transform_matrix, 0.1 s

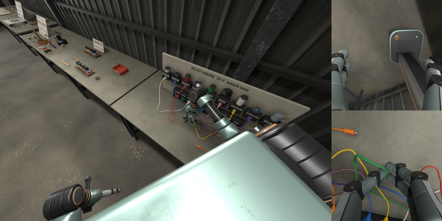R 405 -352 137, -12 13 -98, 71 70 0, 0, tips 0 -9 147, 12 5 147, -12 5 148. L 233 247 131, 0 -1 -100, -9 -100 1, 126, tips 0 75 145, 12 -74 147, -12 -74 147. Base. Head -26 53. Camera 118 -33 798, 54 -26 -80, -44 -90 0
right matrix: -0.691 0.712 -0.121 0.405 0.701 0.702 0.129 -0.352 0.177 0.005 -0.984 0.137; gripper: 0.000; thumb: 0.000 -0.009 0.147; index: 0.012 0.005 0.147; middle: -0.012 0.005 0.148
left matrix: 0.996 -0.087 -0.004 0.233 -0.087 -0.996 -0.013 0.247 -0.003 0.013 -1.000 0.131; gripper: 0.126; thumb: 0.000 0.075 0.145; index: 0.012 -0.074 0.147; middle: -0.012 -0.074 0.147
base: 0.000 0.000 0.000
head: -0.451 0.931

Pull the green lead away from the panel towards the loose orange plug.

right matrix: -0.790 0.601 -0.119 0.400 0.594 0.799 0.093 -0.346 0.151 0.003 -0.989 0.139; thumb: 0.000 0.000 0.143; index: 0.012 0.001 0.145; middle: -0.012 -0.003 0.145
left matrix: 0.996 -0.087 -0.004 0.233 -0.087 -0.996 -0.013 0.247 -0.002 0.014 -1.000 0.131
